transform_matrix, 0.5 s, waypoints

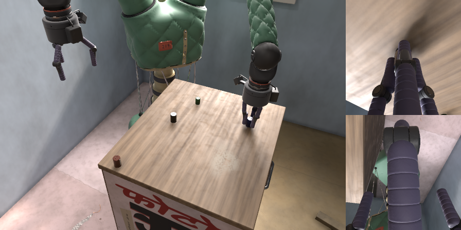R 548 -432 237, 0 0 -100, 0 -100 0, 102. L 699 85 20, 0 0 -100, 56 -83 0, 20. Camera 1265 -387 619, -73 25 -64, 33 94 0
right matrix: 1.000 0.000 -0.002 0.548 0.000 -1.000 0.001 -0.432 -0.002 -0.001 -1.000 0.237; gripper: 0.102
left matrix: 0.826 0.563 -0.004 0.699 0.563 -0.826 0.000 0.085 -0.003 -0.002 -1.000 0.020; gripper: 0.020

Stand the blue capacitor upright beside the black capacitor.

right matrix: 1.000 0.000 -0.001 0.548 0.000 -1.000 0.000 -0.432 -0.001 0.000 -1.000 0.237
left matrix: 0.826 0.563 -0.003 0.680 0.563 -0.826 0.000 0.025 -0.003 -0.002 -1.000 0.049; gripper: 0.000
